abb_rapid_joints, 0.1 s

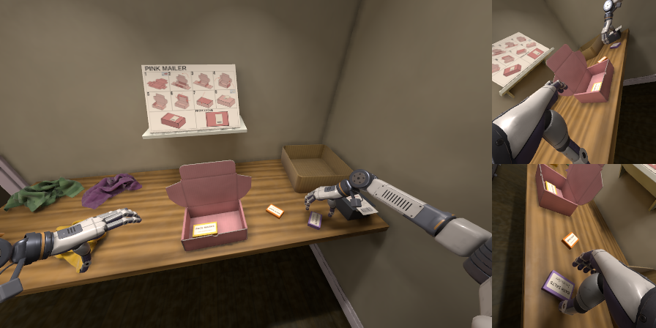R joints 46 65 -52 79 103 -59 -54, 561 -411 898, 0 -1 -100, 61 79 0, 76, tips 15 1 125, 21 92 126, 4 93 125, -13 93 122, -27 91 109. L joints 3 44 17 113 86 -77 -39, 476 316 993, 22 -26 -94, -60 73 -34, 96, tips 15 36 106, 21 -129 107, 4 -130 108, -12 -131 104, -31 -125 83. Torso joints 728. Base. Camera 137 -15 1459, 82 -14 -55, -17 -98 0
T_ROB_R: MoveAbsJ [46.3,65.5,-51.7,78.7,103.0,-59.3,-53.6], vmax, fine, tool0;
T_ROB_R: g_MoveTo 76.4;
T_ROB_R: Set_thumb [15.1,0.9,124.6];
T_ROB_R: Set_index [21.0,92.0,125.7];
T_ROB_R: Set_middle [3.7,92.7,125.5];
T_ROB_R: Set_ring [-12.8,93.0,122.0];
T_ROB_R: Set_little [-26.8,90.5,108.6];
T_ROB_L: MoveAbsJ [2.8,43.6,16.9,113.4,86.2,-76.7,-38.8], vmax, fine, tool0;
T_ROB_L: g_MoveTo 96.0;
T_ROB_L: Set_thumb [15.1,36.1,105.9];
T_ROB_L: Set_index [20.9,-129.5,107.0];
T_ROB_L: Set_middle [4.4,-130.0,108.0];
T_ROB_L: Set_ring [-12.5,-130.6,104.4];
T_ROB_L: Set_little [-30.6,-124.9,83.5];
Set_torso [728.1];
Set_base [0.0,0.0,0.0];

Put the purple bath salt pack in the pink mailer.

T_ROB_R: MoveAbsJ [45.5,64.9,-51.8,77.9,102.8,-58.5,-54.4], vmax, fine, tool0;
T_ROB_R: g_MoveTo 76.0;
T_ROB_R: Set_thumb [14.7,0.5,124.7];
T_ROB_R: Set_index [21.0,93.0,125.7];
T_ROB_R: Set_middle [4.5,93.4,125.5];
T_ROB_R: Set_ring [-12.8,93.2,122.0];
T_ROB_R: Set_little [-27.6,94.0,107.0];
T_ROB_L: MoveAbsJ [2.9,43.6,16.8,113.4,86.1,-76.7,-38.8], vmax, fine, tool0;
T_ROB_L: Set_thumb [14.6,36.0,106.0];
T_ROB_L: Set_index [21.5,-130.2,107.2];
T_ROB_L: Set_middle [4.5,-129.8,108.4];
T_ROB_L: Set_ring [-12.4,-131.2,104.0];
T_ROB_L: Set_little [-30.2,-125.5,83.4];
Set_base [0.0,0.2,0.0];
